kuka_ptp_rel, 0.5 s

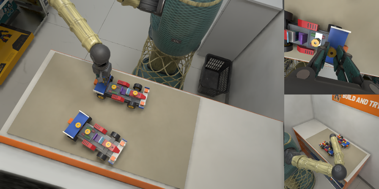R joints 133 68 51 128 -78 -82 -123, 560 -328 132, 0 0 -100, -6 -100 0, 23. Torso joints 603. Base. Camera 1020 -95 1083, -42 -1 -91, -26 96 11

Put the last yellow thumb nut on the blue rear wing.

PTP_REL {A1 -1.30, A2 -0.32, A3 1.25, A4 -0.10, A5 -0.04, A6 -0.17, A7 -0.52}
GRIP(0.2)
